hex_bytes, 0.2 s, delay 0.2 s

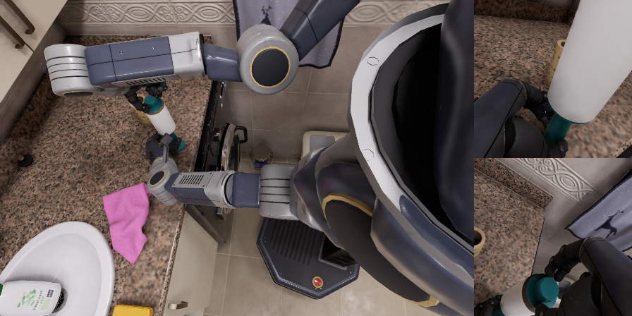R -255 482 412, 0 100 0, 33 0 94, 38, tips 15 20 124, 24 73 125, 6 73 125, -10 39 63, -21 39 58. L -258 669 412, 28 61 74, 93 0 -36, 19, tips 15 -29 124, 24 -62 125, 6 -64 125, -10 -43 56, -22 -42 51. Base. Camera 1595, -8 89 45, 100 9 0

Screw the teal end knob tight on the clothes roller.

8068077EB8007FE6579A280080080080080080080080080080080D7FE800800800800800800800800800F54800800800800800800800800800800800800800800800800800800
